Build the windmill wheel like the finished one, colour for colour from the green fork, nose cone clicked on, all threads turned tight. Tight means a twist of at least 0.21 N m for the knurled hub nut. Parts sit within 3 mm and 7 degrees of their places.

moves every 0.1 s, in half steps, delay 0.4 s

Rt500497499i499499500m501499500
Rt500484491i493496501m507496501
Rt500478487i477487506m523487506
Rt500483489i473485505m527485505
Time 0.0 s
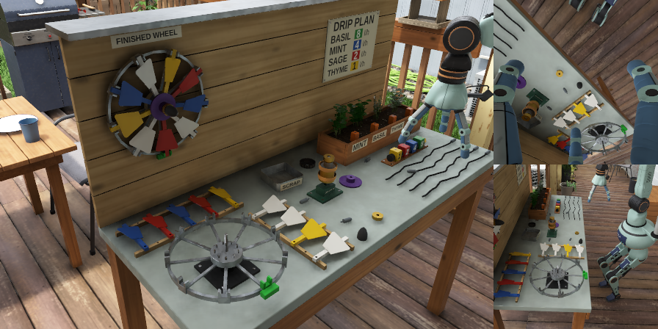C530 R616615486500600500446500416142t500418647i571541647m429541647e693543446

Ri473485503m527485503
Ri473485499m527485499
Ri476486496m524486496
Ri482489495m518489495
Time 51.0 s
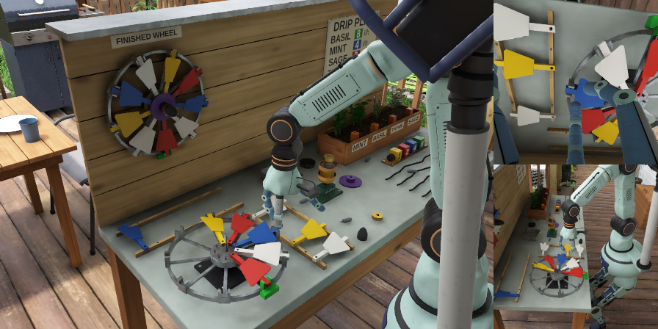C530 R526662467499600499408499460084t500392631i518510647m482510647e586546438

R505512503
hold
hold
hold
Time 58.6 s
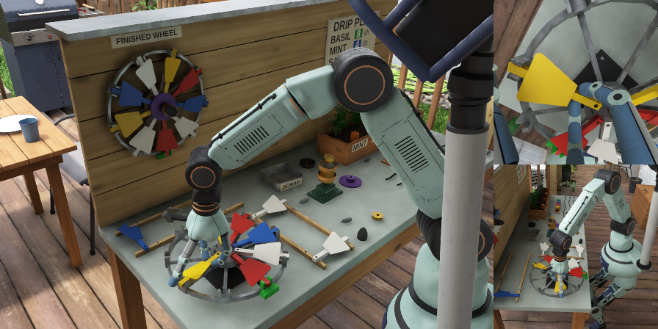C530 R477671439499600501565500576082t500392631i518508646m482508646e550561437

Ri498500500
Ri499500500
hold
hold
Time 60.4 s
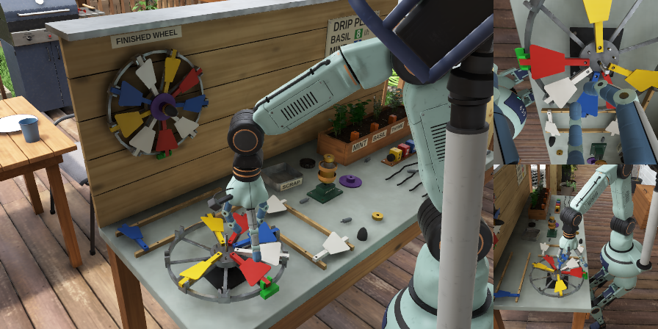C530 R504654448501600503462498592084t500392631i519510647m481510646e578548437

R587512528498396490500
R587524528498398490500
R587550526497398488500
R585572526495400489500
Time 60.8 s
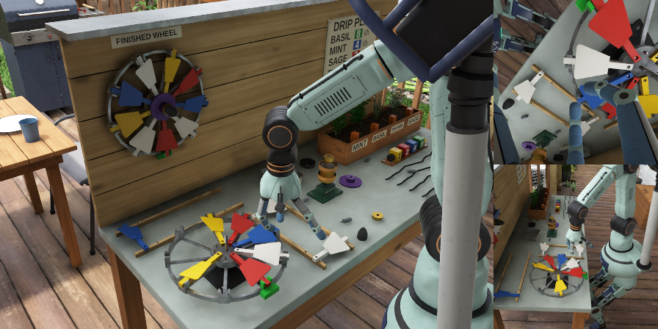C530 R524654454504600504408502539084t500392631i519510647m481510646e592544434

R571578522496416491500
R556574517496432493500
R533550510499458496500
R516526504500482498500
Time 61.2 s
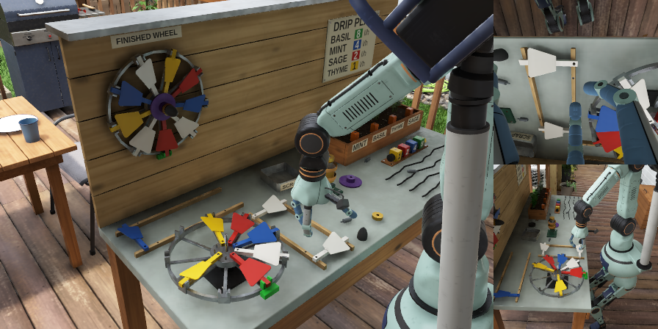C530 R542664459506600506406508466084t500392631i519510647m481510646e598543432

R504510501
R500504500502498500500
hold
hold
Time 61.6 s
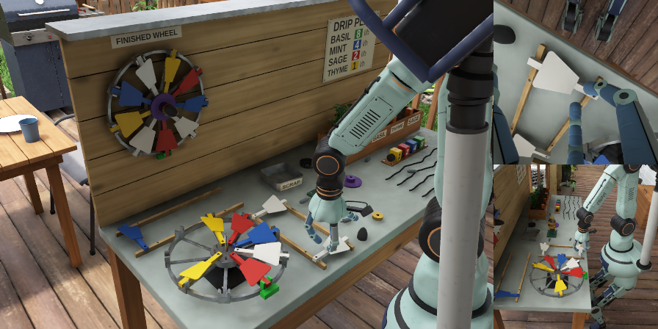C530 R551676462507600506424510436084t500392631i519510647m481510646e593544434

R500502500
R499506502
R497514503500502500500
R494520501
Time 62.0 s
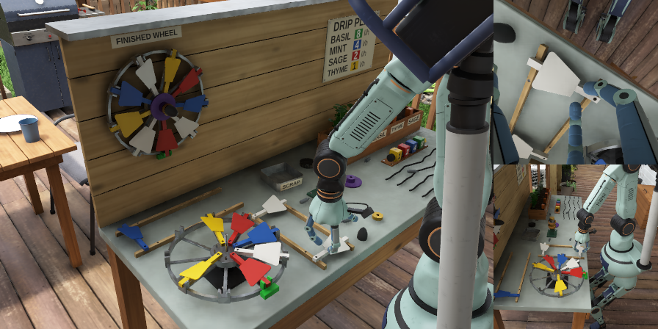C530 R551676462507599507424510435084t500392631i519510647m481510646e593544434

R498524500
R500524500
R500516500
R500508500
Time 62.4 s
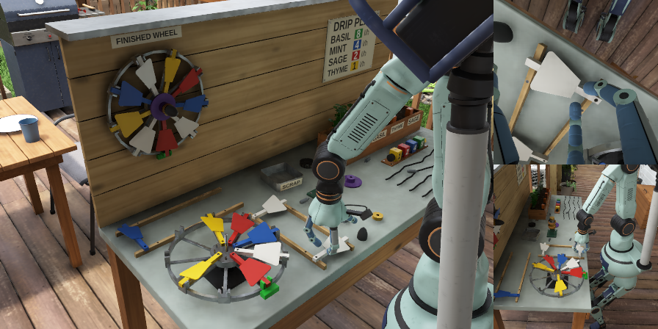C530 R550679462508599507424510436084t500392631i519510647m481510646e589545436

hold
hold
hold
Ri490495500m510495501
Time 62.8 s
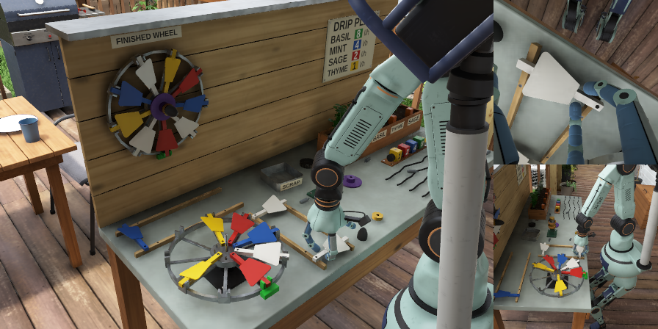C530 R550683462508599507424510436084t500392631i519510647m481510646e586546438

hold
hold
Ri494497499m506497499
Ri491496498m509496497
Ri488496496m512496495
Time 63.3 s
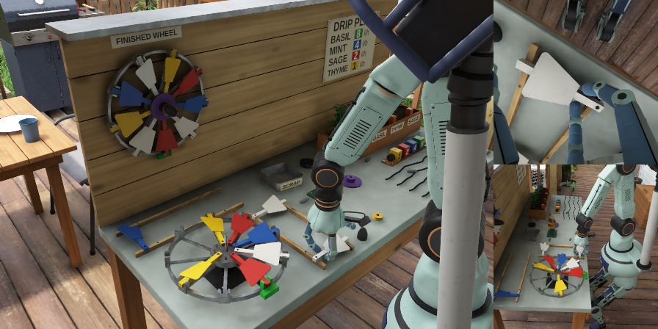C530 R550683462508599507424510436076t500392631i513507647m487507648e586546438

Ri486496494m515497493
Ri484498492m517498491
Ri483500491m519499490
Ri483502491m520501489
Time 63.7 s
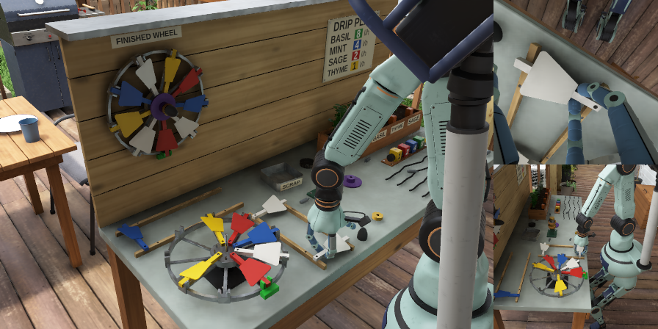C530 R550683462508599507424510436072t500392631i511504649m488504648e586546438

hold
hold
R500494500
R498484499
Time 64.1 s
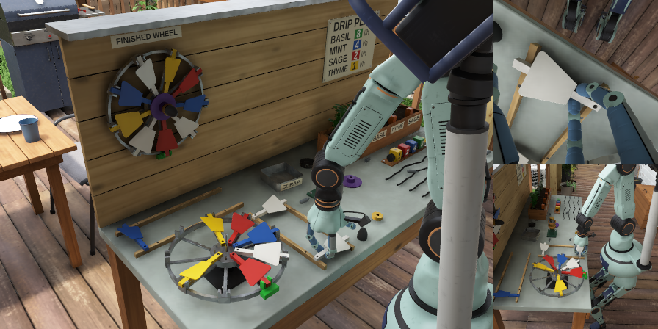C530 R550683462508599507424510436072t500392631i512505648m489505647e585546438

R495458497500504500500
R488434495500512500500
R468418487500534502500
R447414478501556506500
